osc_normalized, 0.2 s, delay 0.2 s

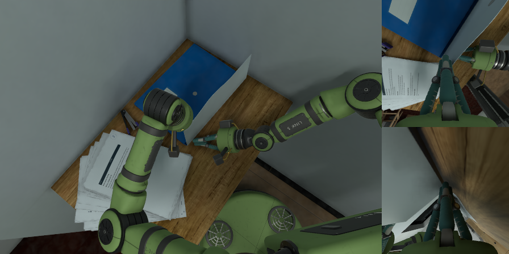R 433 200 765, 30 81 -50, -17 -47 -87, 2. L 464 229 892, 19 -23 -96, 15 -95 26, 2. Camera 190 265 1589, 34 -6 -94, -22 -98 -1

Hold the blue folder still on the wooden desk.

[-0.220, -0.111, 0.040, 0.000, 0.000, 0.000, 0.99, -0.101, -0.078, -0.069, 0.000, 0.000, 0.000, 1.00]
